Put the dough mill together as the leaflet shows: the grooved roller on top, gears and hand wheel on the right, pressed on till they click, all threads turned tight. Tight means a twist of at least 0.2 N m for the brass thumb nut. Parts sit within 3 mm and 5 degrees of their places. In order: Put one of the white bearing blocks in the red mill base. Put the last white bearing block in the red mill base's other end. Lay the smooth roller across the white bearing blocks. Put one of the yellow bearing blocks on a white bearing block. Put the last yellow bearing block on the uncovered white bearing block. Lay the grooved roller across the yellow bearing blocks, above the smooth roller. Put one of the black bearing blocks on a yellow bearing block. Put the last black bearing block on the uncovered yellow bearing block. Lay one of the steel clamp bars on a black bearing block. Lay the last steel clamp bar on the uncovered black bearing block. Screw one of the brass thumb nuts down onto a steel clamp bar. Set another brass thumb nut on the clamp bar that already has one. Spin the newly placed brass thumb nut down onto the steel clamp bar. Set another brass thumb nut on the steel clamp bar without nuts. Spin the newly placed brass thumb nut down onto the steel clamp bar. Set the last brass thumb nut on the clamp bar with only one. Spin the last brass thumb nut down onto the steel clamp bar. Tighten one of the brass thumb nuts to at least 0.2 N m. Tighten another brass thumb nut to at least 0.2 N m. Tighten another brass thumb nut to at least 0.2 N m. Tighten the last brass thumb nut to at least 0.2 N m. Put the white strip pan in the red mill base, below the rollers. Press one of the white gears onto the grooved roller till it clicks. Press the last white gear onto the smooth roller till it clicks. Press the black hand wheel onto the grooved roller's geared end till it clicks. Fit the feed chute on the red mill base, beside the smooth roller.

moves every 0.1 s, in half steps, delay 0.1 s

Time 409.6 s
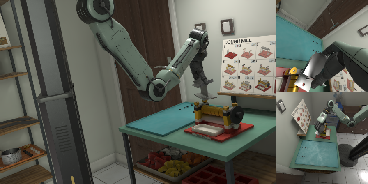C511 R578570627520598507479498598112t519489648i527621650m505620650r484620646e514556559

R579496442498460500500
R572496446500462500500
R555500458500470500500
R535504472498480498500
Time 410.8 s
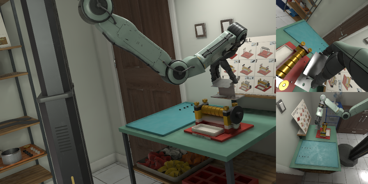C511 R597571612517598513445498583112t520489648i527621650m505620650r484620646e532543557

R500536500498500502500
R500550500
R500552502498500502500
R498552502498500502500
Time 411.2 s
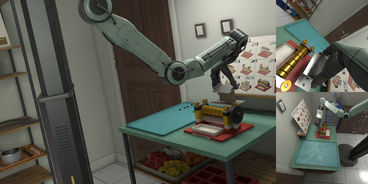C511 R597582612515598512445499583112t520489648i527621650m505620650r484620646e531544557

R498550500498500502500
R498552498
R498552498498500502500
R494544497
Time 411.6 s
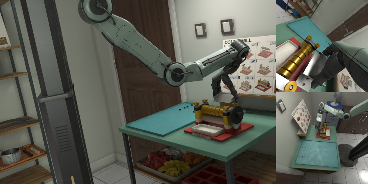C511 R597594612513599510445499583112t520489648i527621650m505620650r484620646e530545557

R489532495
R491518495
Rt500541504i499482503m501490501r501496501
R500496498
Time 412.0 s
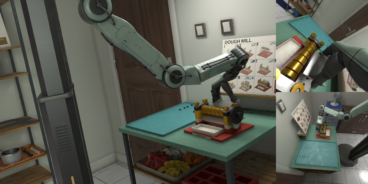C511 R596599612513599510445499583112t519489648i527621650m505620650r484620646e528547556

hold
hold
hold
R498504502
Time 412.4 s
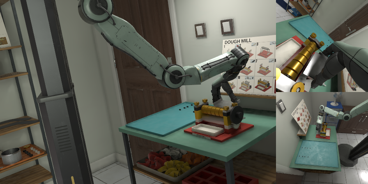C511 R596599611513599510445499583112t519489648i527621650m505620651r484620646e528547556

R498512502500500498500
R498514500
R498510500
hold
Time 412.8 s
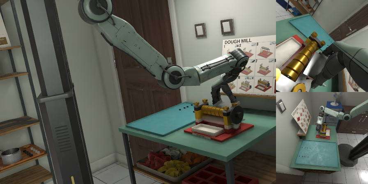C511 R595601612514599510445499583112t519489648i527621650m505620651r484620646e527547556

hold
hold
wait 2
R500506500
R500514500
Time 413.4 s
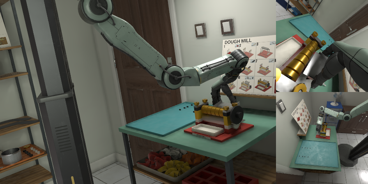C511 R595602612514599510445499583112t519489648i527621650m505620651r484620646e527547556

R500516500
R500514500500500500500t499531504i500489502m500493500r500497500
R500508498t500510502i500496501m500498500r500499500
Rt500499500i500501500m500501500r500501500
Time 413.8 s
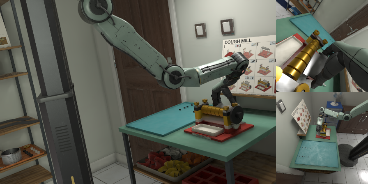C511 R595605612514598511444499583113t519488648i527621650m505620651r484620646e527547556

R500506500
Ri500502499m500501500r500502500
Rt500501500m500502500
Ri500501499
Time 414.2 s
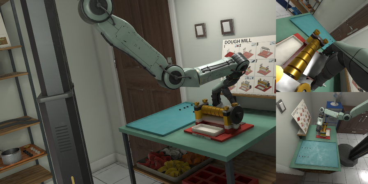C511 R595605612514599510445499583115t519485647i527622650m505621651r484622646e527547556

Ri500502499m500501500
Rt500502501i500503499
Rt500503501
Ri500504499
R500498500t500503501
R500480502t500503501
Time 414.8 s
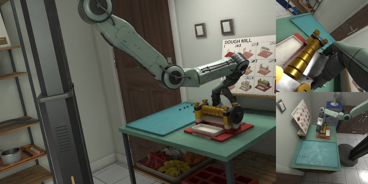C511 R595606612514599510445499583115t519486647i526623650m505622651r484622646e527547556

R500458502i500499500
R500434500
R496420500t500499500m500502500r500503500
R478424500i501501500r500504500
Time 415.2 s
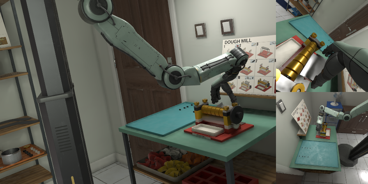C511 R595597612514598510445500583115t520488648i526623649m505622651r484622646e527547556

R456442499m500503499
R430474498i501501500
R412500498
R401514499
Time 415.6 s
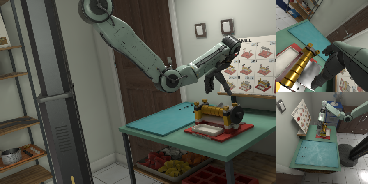C511 R584585611515598510445500583115t519487648i527625649m505625650r484626646e517555554

R401516499
R401516499
R404516497
R410514498
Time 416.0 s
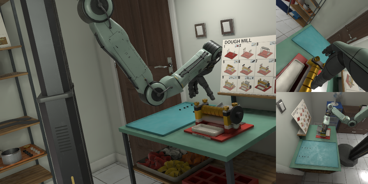C511 R562588611515598510445500583115t519487647i528625649m505625650r484626646e500564550

R416512499
R434510499
R454508499
R478504500
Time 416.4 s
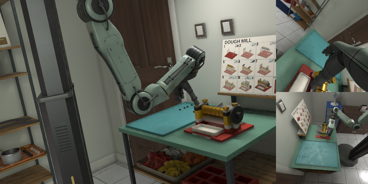C511 R547590610515598510445500583115t519487647i528625649m505626650r484626646e489567547

hold
R500500500
hold
R500500500
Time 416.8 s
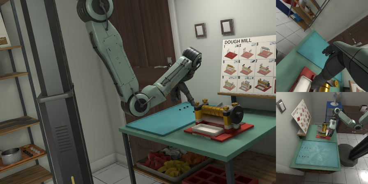C511 R544591610514599510445500583115t519487647i528625649m505626650r484626646e487568546

hold
hold
hold
hold
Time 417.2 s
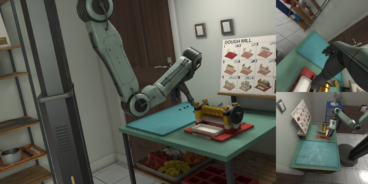C511 R544591610514599510445499583115t519487647i528625649m505626650r484626646e487568546

hold
hold
hold
hold
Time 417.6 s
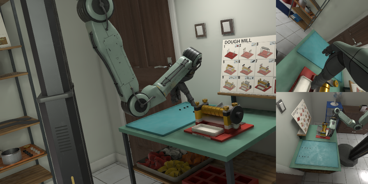C511 R544591610514599510445499583115t519487647i528625649m505626650r484626646e487568546

done
